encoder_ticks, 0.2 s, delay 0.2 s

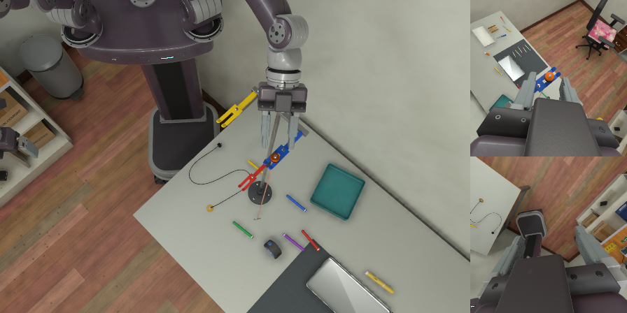R joints 20 27 7 91 0 55 -20, 467 -338 580, 0 0 -100, 0 -100 0, 94. L joints 28 16 -3 86 36 45 -51, 565 353 820, 73 -8 -68, -10 -100 0, 44. Torso joints 975. Base. Camera 871 245 1605, -33 2 -94, 5 100 0
2277,2356,2132,3078,2048,2674,1818,94,2367,2228,2013,3025,2453,2560,1469,44,975,0,0,2048

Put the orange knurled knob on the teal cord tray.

2278,2353,2132,3081,2049,2674,1817,94,2337,2282,2012,2976,2406,2560,1523,44,975,0,0,2048
